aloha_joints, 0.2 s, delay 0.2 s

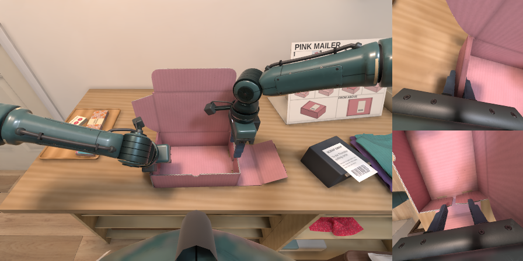R joints 106 26 -123 96 102 -63 -29, 472 -119 80, 2 0 -100, 100 4 2, 49. L joints 89 35 -118 116 40 -64 103, 467 123 28, 53 -3 -85, 4 -100 6, 13. Torso joints 324. Base. Head 0 45. Camera 108 0 505, 71 0 -70, 0 -100 0
[1.556, 0.620, -2.068, 2.033, 0.695, -1.120, 1.803, 0.11, 1.844, 0.454, -2.142, 1.671, 1.777, -1.107, -0.510, 0.44, 0.324, 0.000, 0.000, 0.000, 0.001, 0.781]

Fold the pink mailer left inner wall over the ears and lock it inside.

[1.516, 0.609, -2.079, 1.996, 0.660, -1.092, 1.811, 0.10, 1.833, 0.450, -2.147, 1.661, 1.781, -1.108, -0.517, 0.45, 0.323, 0.000, 0.000, 0.000, 0.001, 0.781]
